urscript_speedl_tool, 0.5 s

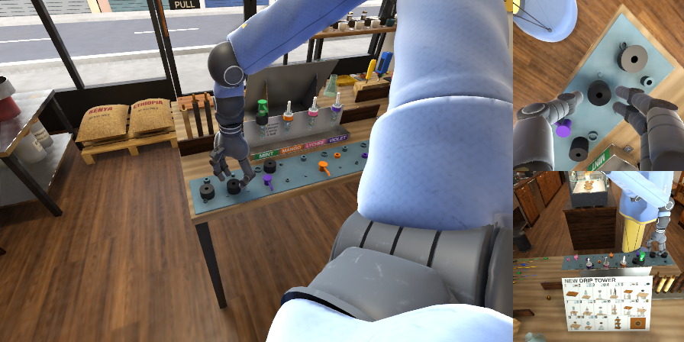R -75 513 544, -3 100 1, -81 -3 58, 52, tips 0 -38 177, 15 37 178, -15 37 178. Base. Camera 1374, 0 66 75, 100 0 0

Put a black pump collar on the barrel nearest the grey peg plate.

speedl(in_tool([-0.001, -0.001, 0.049, 0.00, 0.00, 0.00]), a=5)
rq_move(167)
set_thumb([0.000, 0.000, 0.000])
set_index([0.000, 0.000, 0.000])
set_middle([0.000, 0.000, 0.000])
set_base([0.000, 0.000, 0.000])
